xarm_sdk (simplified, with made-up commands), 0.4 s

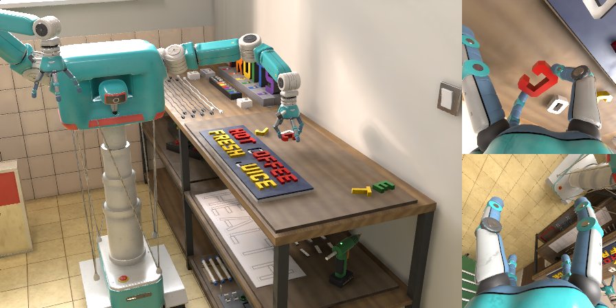R 359 -217 323, 0 0 -100, 0 100 0, 126, tips 0 -73 123, 72 0 123, 0 72 123, -72 0 123. L 428 616 71, 1 2 -100, -9 -100 -2, 55, tips 0 34 123, 98 0 107, 0 -35 123, -98 0 106. Base. Camera 2191 -265 844, -86 31 -40, 35 94 -2
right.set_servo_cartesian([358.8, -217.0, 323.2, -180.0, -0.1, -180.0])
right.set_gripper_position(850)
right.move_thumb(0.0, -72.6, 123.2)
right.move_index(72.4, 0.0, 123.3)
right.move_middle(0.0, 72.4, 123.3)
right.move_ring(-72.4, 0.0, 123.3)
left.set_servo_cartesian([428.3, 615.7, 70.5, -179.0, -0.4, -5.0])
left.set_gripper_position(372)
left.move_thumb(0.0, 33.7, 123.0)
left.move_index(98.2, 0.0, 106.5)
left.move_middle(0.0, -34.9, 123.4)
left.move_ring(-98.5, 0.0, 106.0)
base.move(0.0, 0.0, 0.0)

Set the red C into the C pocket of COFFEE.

right.set_servo_cartesian([359.2, -217.1, 323.0, -180.0, 0.0, -180.0])
left.set_servo_cartesian([432.4, 506.1, 68.9, -178.4, -0.9, -1.3])
left.set_gripper_position(274)
left.move_thumb(0.0, 24.2, 120.7)
left.move_index(98.3, 0.0, 106.4)
left.move_middle(0.0, -21.8, 119.9)
left.move_ring(-98.5, 0.0, 105.9)
